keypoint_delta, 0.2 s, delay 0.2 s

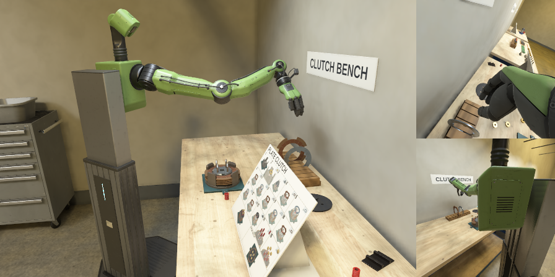R 389 336 1321, 22 98 3, 12 0 -99, 13, tips 15 33 125, 24 61 126, 6 61 125, -10 40 66. Base. Camera 646, -2 32 95, 100 5 0

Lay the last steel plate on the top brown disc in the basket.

R499543500501500496500500505t500500500i500500500r500501499 B500500500
